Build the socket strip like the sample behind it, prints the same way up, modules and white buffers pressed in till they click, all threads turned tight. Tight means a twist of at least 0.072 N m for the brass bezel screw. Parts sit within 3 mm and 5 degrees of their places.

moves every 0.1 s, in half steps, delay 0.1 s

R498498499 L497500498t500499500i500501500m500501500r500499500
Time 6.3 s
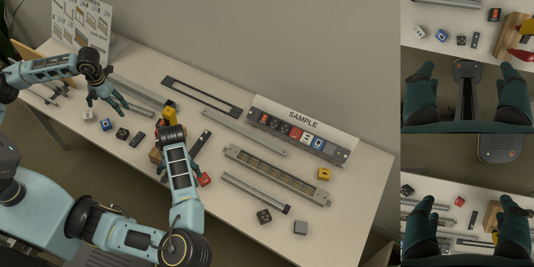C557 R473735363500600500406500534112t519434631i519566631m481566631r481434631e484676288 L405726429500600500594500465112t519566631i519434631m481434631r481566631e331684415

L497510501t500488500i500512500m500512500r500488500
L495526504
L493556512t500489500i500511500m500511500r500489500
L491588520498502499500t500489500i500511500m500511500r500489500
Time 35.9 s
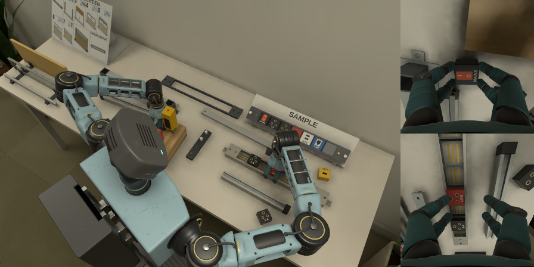C557 R561773384500600500447500415057t519463631i519537631m481537631r481463631e562712307 L445789453500600500463500407037t519525630i519472631m481472631r481525631e374709436

R485500448500468500500 L503456499
R475502413500446500500 L505428503
R465502378500422500500 L520406513
R457502350500402500500 L540394531
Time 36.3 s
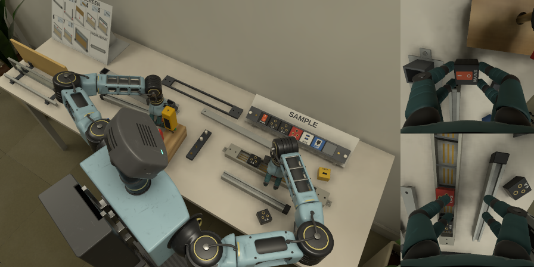C557 R558774375500600500464500407057t519463631i519537631m481537631r481463631e563712301 L446781453500600500463501407037t519525630i519472631m481472631r481525631e373709435

R456504348499398502500 L570404550
R460504361497406501500 L600426571
R470514394497428501500 L629454572
R479526431497452501500 L650478556e650492563
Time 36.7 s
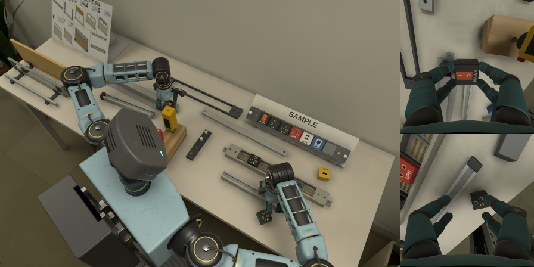C557 R551774352501600501517501402057t519463631i519537631m481537631r481463631e561711278 L457767462500600500463500407037t519525630i519472631m481472631r481525631e381708440

R487536461 L648492505500500500500e642494545
R495538481 L631496442e613492526
R496532491499496502500 L599498388
L569498355
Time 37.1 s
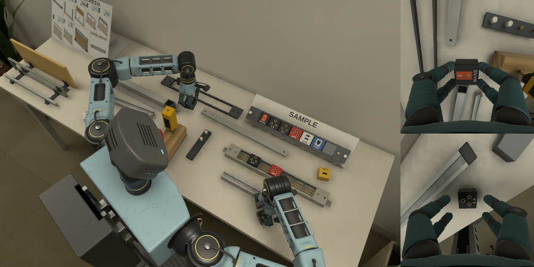C557 R549779346501600500532500405057t519463631i519537631m481537631r481463631e559712271 L478765464499600499464499407036t519525630i519472631m481472631r481525631e403707449

L546502359
L530506380
L520520415
L510536449
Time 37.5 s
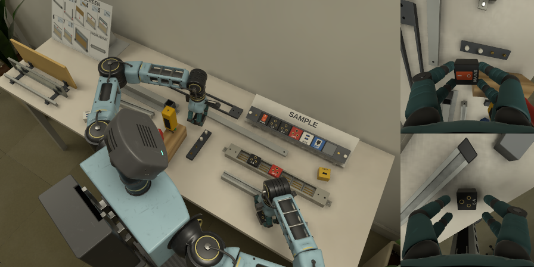C557 R549781345500600500533500406057t519463631i519537631m481537631r481463631e559713271 L488765440500600501464500407036t519525630i519472631m481472631r481525631e412707449

L505546475
L501544489t500467484m500552465
L497534496
hold
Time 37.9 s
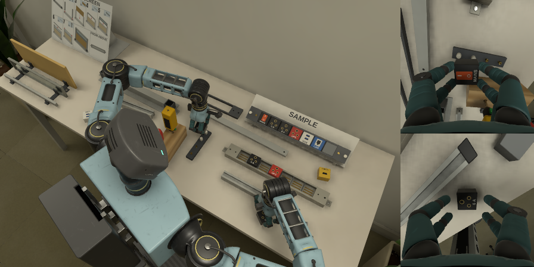C557 R549781345500600500533500406057t519463631i519537631m481537631r481463631e559713271 L489772435500600500464500407036t519525630i519472631m481472631r481525631e415709449

hold
hold
hold
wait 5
R498510499
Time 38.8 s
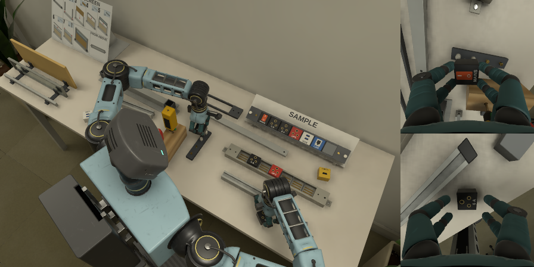C557 R549781345500600500533500406057t519463631i519537631m481537631r481463631e559713271 L489774435500600500463500407036t519525630i519472631m481472631r481525631e414710449

R497522501
R497532501
R498534499501502498500t500505500i500495500m500495500r500505500
R498530499
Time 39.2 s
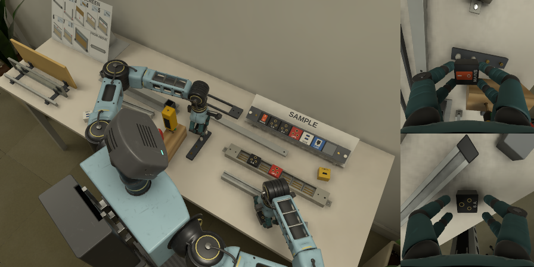C557 R549785345500600500533500406057t519463631i519537631m481537631r481463631e559713271 L489774435500600500463500407036t519525630i519472631m481472631r481525631e414710449

R498522499t500505500i500495500m500495500 L498500499
Rt500505500i500495500m500495500r500505500
Rt500505500i500495500m500495500r500505500
Rt500505500i500495500m500495500
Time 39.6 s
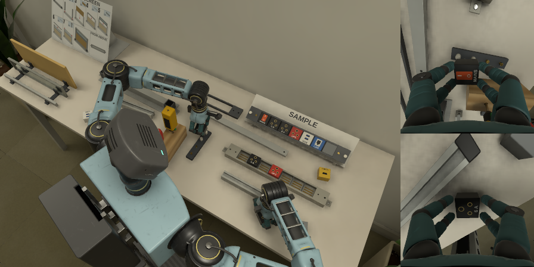C557 R549788345500600500532500405045t519470631i519531631m481531631r481469631e559715272 L489774435500600500463500407036t519525630i519472631m481472631r481525631e414710449

Rt500505500i500495500m500495500r500504500
Rt500499500i500501500m500499500r500504500
Rt500507498i500489497m500489497r500510498
Rt500521493i500467488m500467488r500531489
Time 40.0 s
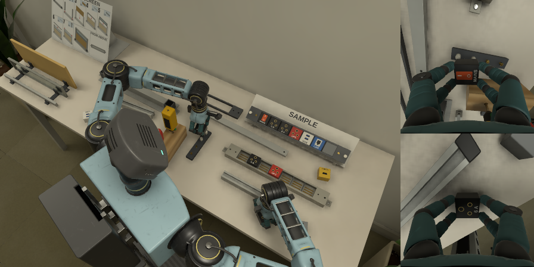C557 R549788345501600500532500405042t519471631i519530631m481529631r481472631e559715272 L489774435500600500463500407036t519525630i519472631m481472631r481525631e414710449

Rt500534484i500451472m500452472r500547473
R498492499t500536482i500449467m500449467r500550468 L505498496500502500500
R498480499 L518498487500504500500t500468485i500552465
R498458499499500502500 L545498472500508500500
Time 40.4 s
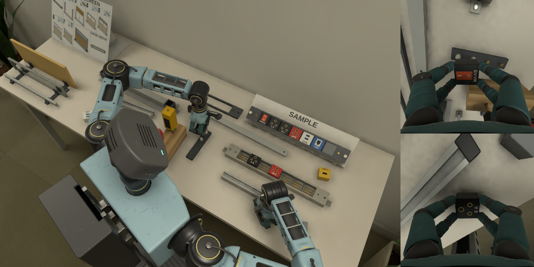C557 R549788345501600500532500405037t519474630i519527631m481527631r481474630e559715272 L490774435500600500463500407036t519525630i519472631m481472631r481525631e415710449

R500432500t500534483 L579498452501510498500e591496493
R499424513e506472506 L613498432501514498500
R500434532 L640498417501516498500
R501454548 L651498410500516500500
